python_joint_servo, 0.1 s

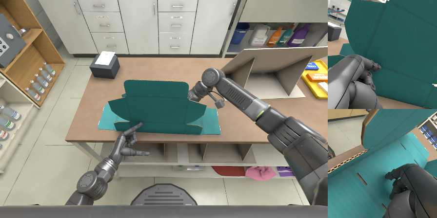R joints 48 27 -56 76 86 -77 -73, 443 -91 852, 1 0 -100, -28 96 0, 73, tips 14 -12 123, 15 108 123, 6 44 74, -10 40 66, -21 39 60. L joints -31 20 -14 117 119 -10 -49, 308 80 896, 39 -86 -34, -90 -28 -32, 72, tips 15 12 123, 18 -106 124, 6 -44 74, -10 -40 66, -21 -39 60. Torso joints 372. Base. Head 0 55. Camera 60 0 1453, 57 0 -82, 0 -100 0
right.servo_j([0.830, 0.475, -0.985, 1.328, 1.509, -1.349, -1.271])
right.gripper.move(0.073)
right.move_thumb(0.014, -0.012, 0.123)
right.move_index(0.015, 0.108, 0.123)
right.move_middle(0.006, 0.044, 0.074)
right.move_ring(-0.010, 0.040, 0.066)
right.move_little(-0.021, 0.039, 0.060)
left.servo_j([-0.545, 0.345, -0.249, 2.045, 2.086, -0.182, -0.860])
left.gripper.move(0.072)
left.move_thumb(0.015, 0.012, 0.123)
left.move_index(0.018, -0.106, 0.124)
left.move_middle(0.006, -0.044, 0.074)
left.move_ring(-0.010, -0.040, 0.066)
left.move_little(-0.021, -0.039, 0.060)
torso.move(0.372)
base.move(0.000, 0.000, 0.000)
head.move(0.000, 0.960)

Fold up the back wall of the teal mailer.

right.servo_j([0.820, 0.473, -0.988, 1.314, 1.513, -1.347, -1.289])
right.gripper.move(0.058)
right.move_thumb(0.015, -0.008, 0.124)
right.move_index(0.017, 0.110, 0.122)
right.move_ring(-0.010, 0.041, 0.066)
left.servo_j([-0.317, 0.714, -0.585, 2.111, 2.160, 0.217, -0.694])
left.gripper.move(0.074)
left.move_index(0.016, -0.111, 0.122)
